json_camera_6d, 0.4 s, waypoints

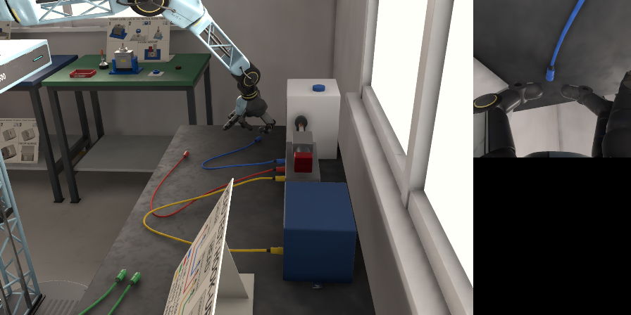R 76 -106 1818, 16 67 73, -88 -23 41, 27, tips 0 -26 158, 30 121 161, 0 24 160, -30 125 157. Camera 749, -4 -90 -43
{"arm": {"position": [0.076, -0.106, 1.818], "rotation": [-0.436, 0.711, -0.552, -0.885, -0.226, 0.407], "gripper": 0.027, "thumb": [0.000, -0.026, 0.158], "index": [0.030, 0.121, 0.161], "middle": [0.000, 0.024, 0.160], "ring": [-0.030, 0.125, 0.157]}}

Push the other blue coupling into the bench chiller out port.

{"arm": {"position": [0.077, -0.061, 1.838], "rotation": [-0.436, 0.701, -0.565, -0.885, -0.222, 0.408], "gripper": 0.027, "thumb": [0.000, -0.027, 0.158], "index": [0.030, 0.126, 0.155], "middle": [0.000, 0.024, 0.159], "ring": [-0.030, 0.126, 0.156]}}
